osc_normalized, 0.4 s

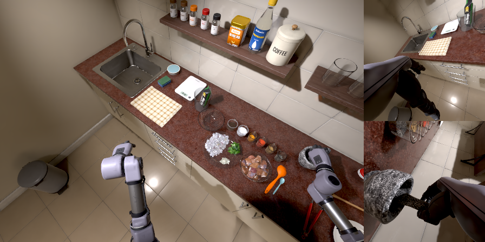R 452 -549 1032, 25 -90 -35, 96 27 -1, 19, tips 15 30 124, 22 65 125, 5 64 125, -12 43 56, -28 40 51. L 592 425 1128, 0 0 -100, -100 0 0, 96, tips 15 12 123, 26 -105 124, 5 -106 125, -16 -106 122, -40 -102 103. Base. Camera 277 231 1896, 52 -8 -85, -19 -98 -2

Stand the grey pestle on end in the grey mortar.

[0.001, -0.001, -0.038, 0.007, 0.002, -0.001, 0.90, 0.000, 0.000, 0.000, 0.000, 0.000, 0.000, 0.000, 0.000, 0.000, 0.000, 0.000, 0.000, 0.000, 0.000, 0.000, 0.000, 0.000, 0.000, 0.000, 0.000, 0.000, -1.00, 0.000, 0.000, 0.000, 0.000, 0.000, 0.000, 0.000, 0.000, 0.000, 0.000, 0.000, 0.000, 0.000, 0.000, 0.000, 0.000, 0.000, 0.000]
